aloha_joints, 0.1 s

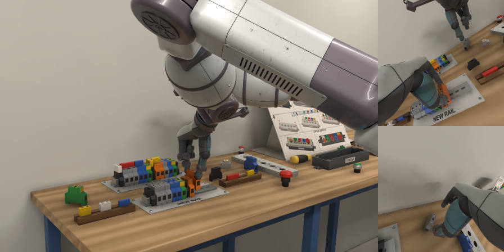R joints 127 -5 -90 45 52 -90 88, 992 117 101, 2 -3 -100, 78 -63 4, 40, tips 22 16 153, 21 100 155, 8 54 93. L joints -11 133 32 115 62 -46 88, 775 287 76, 4 1 -100, -98 -17 -4, 19, tips 21 -29 153, 23 -81 155, 9 -55 79. Torso joints 292. Camera -262 860 451, 86 -46 -20, -47 -88 2
[-0.189, 2.326, 0.554, 2.002, 1.077, -0.811, 1.529, 0.16, 0.021, -0.029, 0.153, 0.023, -0.081, 0.155, 0.009, -0.055, 0.079, 2.219, -0.088, -1.572, 0.778, 0.911, -1.571, 1.538, 0.34, 0.022, 0.016, 0.153, 0.021, 0.100, 0.155, 0.008, 0.054, 0.093, 0.292]

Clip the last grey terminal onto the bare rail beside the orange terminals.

[-0.189, 2.324, 0.553, 2.001, 1.077, -0.809, 1.528, 0.03, 0.023, -0.046, 0.149, 0.026, -0.065, 0.150, 0.009, -0.055, 0.079, 2.217, -0.087, -1.573, 0.779, 0.910, -1.571, 1.540, 0.32, 0.022, 0.018, 0.153, 0.021, 0.098, 0.155, 0.008, 0.055, 0.092, 0.291]
